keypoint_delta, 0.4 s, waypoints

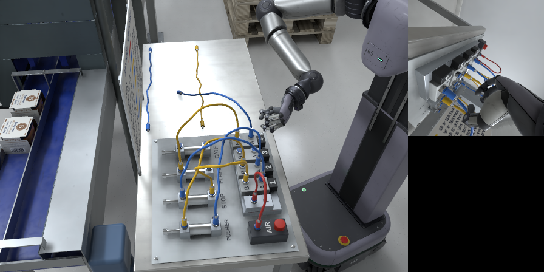R 157 779 788, -94 34 -3, 2 -4 -100, 14, tips 14 21 91, 14 58 92, 6 36 62, -8 34 56. Base. Camera 893, -1 73 69, 100 1 0

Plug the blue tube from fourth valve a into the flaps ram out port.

R475429478531553522515540516t500500500i500500500m500500500r500499499 B500500500
